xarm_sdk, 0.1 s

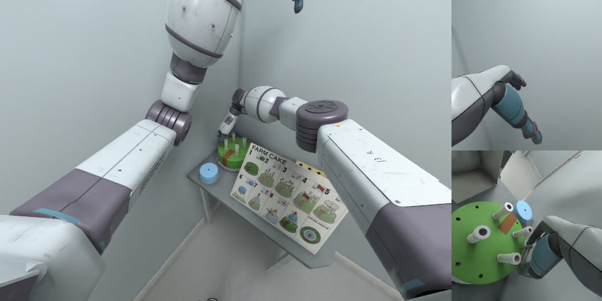R 810 110 99, 29 23 -93, -85 51 -14, 32, tips 22 22 153, 21 95 155, 8 55 79. L 732 -120 720, 38 -55 -74, -79 22 -57, 119, tips 22 14 152, 30 -130 154, 6 -130 154. Base. Camera 122 10 689, 70 9 -71, 13 -99 0
right.set_servo_cartesian([809.9, 110.4, 98.5, -171.6, 19.9, -117.9])
right.set_gripper_position(232)
right.move_thumb(21.9, 21.9, 153.3)
right.move_index(21.5, 94.5, 154.6)
right.move_middle(8.5, 54.9, 79.2)
left.set_servo_cartesian([732.1, -119.5, 719.5, -142.5, -20.7, -120.9])
left.set_gripper_position(850)
left.move_thumb(21.5, 13.6, 151.9)
left.move_index(29.9, -129.6, 153.6)
left.move_middle(5.8, -130.1, 154.5)
base.move(0.0, 0.0, 0.0)

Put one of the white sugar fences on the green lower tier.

right.set_servo_cartesian([809.9, 110.4, 94.5, -171.6, 19.9, -117.9])
right.set_gripper_position(124)
right.move_thumb(23.1, 36.0, 151.3)
right.move_index(23.3, 79.9, 152.7)
right.move_middle(8.5, 54.9, 79.1)
left.set_servo_cartesian([732.4, -119.4, 719.3, -142.5, -20.7, -120.9])
left.move_thumb(21.3, 13.5, 151.9)
left.move_index(29.9, -129.5, 153.6)
